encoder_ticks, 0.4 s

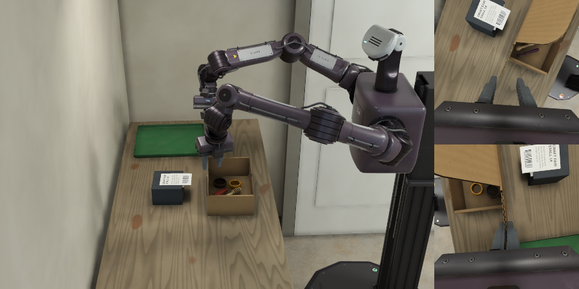R joints 117 16 -134 50 -64 57 -140, 658 -174 196, 1 31 -95, 100 0 1, 2. L joints 123 28 -118 64 -76 41 -121, 629 188 258, 12 -28 -95, -93 -36 -1, 36. Torso joints 653. Base. Camera 555 1724 1241, 3 -86 -51, -100 -3 -1
3379,2231,526,2620,1324,2694,458,2,3447,2367,704,2773,1187,2510,670,36,653,0,0,2048

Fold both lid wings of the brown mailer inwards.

3377,2230,525,2617,1326,2697,458,0,3433,2354,696,2756,1202,2515,646,36,653,0,0,2048
